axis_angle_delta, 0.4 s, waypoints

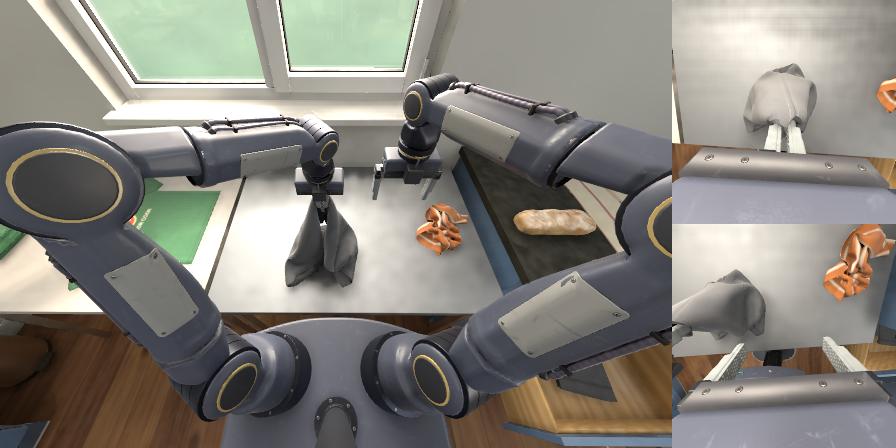R 418 -156 701, 0 0 -100, 0 -100 0, 110. L 443 37 640, 17 0 -99, 0 -100 0, 6. Base. Head 0 55. Camera 45 -1 1110, 57 0 -82, 0 -100 0

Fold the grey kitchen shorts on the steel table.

right position: 0.0 0.0 0.0
left position: 4.4 0.0 -6.0; rotation: 0.10 1.00 0.01 1.6; gripper: 0.8
head: -0.1 0.0
